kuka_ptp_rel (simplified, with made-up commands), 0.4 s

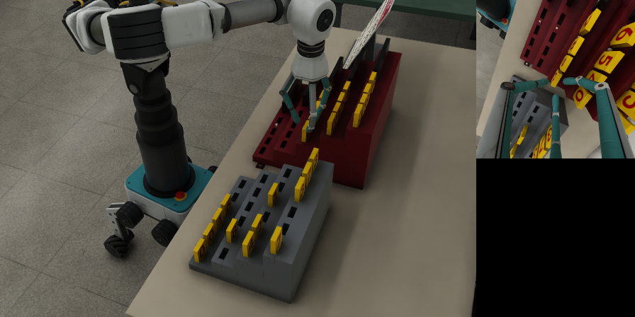R joints 122 28 -109 106 111 -78 65, 576 -54 951, 0 0 -100, 99 13 0, 36, tips 0 -24 200, 22 12 200, -21 12 200. Torso joints 272. Base. Camera 985 -941 1772, -41 59 -70, 85 53 -5

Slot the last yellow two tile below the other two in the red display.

PTP_REL {A1 1.31, A2 9.82, A3 -2.64, A4 0.36, A5 -1.37, A6 -2.10, A7 -9.61}
GRIP(40.4)
SET_thumb({thumb_x 0.0, thumb_y 1.0, thumb_z -1.0})
SET_index({index_x -2.5, index_y -1.6, index_z 0.1})
SET_middle({middle_x 1.0, middle_y -1.3, middle_z 0.6})
